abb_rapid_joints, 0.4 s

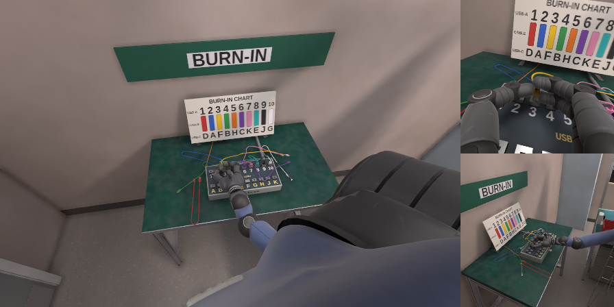R joints -22 13 -8 111 28 -19 96, 649 -384 100, 91 -30 -28, -30 -95 6, 1, tips 0 -16 160, 15 2 159, -15 13 161. Torso joints 942. Base. Head -35 50. Camera 115 -50 953, 53 -36 -77, -57 -82 0
MoveAbsJ [-21.6,13.3,-7.7,111.4,27.6,-18.8,95.9], vmax, fine, tool0;
g_MoveTo 1.2;
Set_thumb [0.0,-16.2,160.0];
Set_index [15.2,1.7,159.1];
Set_middle [-15.2,13.4,160.9];
Set_torso [942.0];
Set_base [0.0,0.0,0.0];
Set_head [-34.9,50.1];

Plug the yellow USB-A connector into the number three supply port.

MoveAbsJ [-21.4,13.2,-7.9,110.7,27.9,-18.0,95.2], vmax, fine, tool0;
g_MoveTo 0.0;
Set_thumb [0.0,-6.3,153.4];
Set_index [15.2,-2.6,156.4];
Set_middle [-15.2,3.7,156.0];
Set_head [-34.8,50.0];
